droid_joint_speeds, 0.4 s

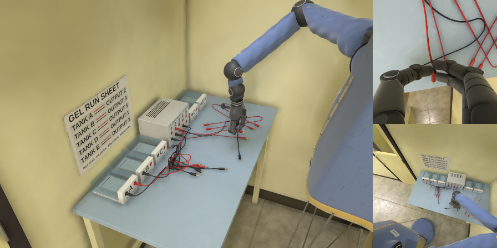R joints 91 57 -122 115 -69 -17 -121, 593 -428 87, -1 -16 -99, -3 -99 16, 0, tips 0 -15 159, 15 4 159, -15 12 161. Torso joints 909. Base. Camera 136 843 1016, 43 -71 -55, -86 -51 -2

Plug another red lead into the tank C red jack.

[0.04, -0.21, 0.29, -0.19, -0.24, 0.47, 1.29, 1.00, 0.000, 0.000, 0.000, 0.000, 0.000, 0.000, 0.000, 0.000, 0.000, -0.001, 0.000, 0.000, 0.000]
